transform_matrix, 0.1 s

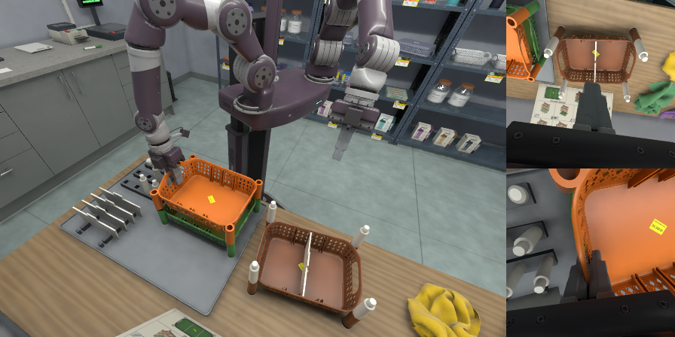R 23 -487 130, 19 7 -98, 91 37 20, 7. L 399 -215 338, 13 -34 -93, 93 36 0, 0. Base. Camera 567 -671 680, -52 51 -68, 67 74 5
right matrix: -0.381 0.906 0.185 0.023 0.924 0.375 0.071 -0.487 -0.005 0.198 -0.980 0.130; gripper: 0.007
left matrix: -0.333 0.934 0.128 0.399 0.870 0.356 -0.340 -0.215 -0.363 -0.002 -0.932 0.338; gripper: 0.000
base: 0.000 0.000 0.000

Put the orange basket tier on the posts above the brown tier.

right matrix: -0.381 0.905 0.192 0.024 0.925 0.374 0.071 -0.487 -0.007 0.204 -0.979 0.157; gripper: 0.000
left matrix: -0.333 0.934 0.128 0.398 0.870 0.356 -0.340 -0.214 -0.363 -0.002 -0.932 0.339
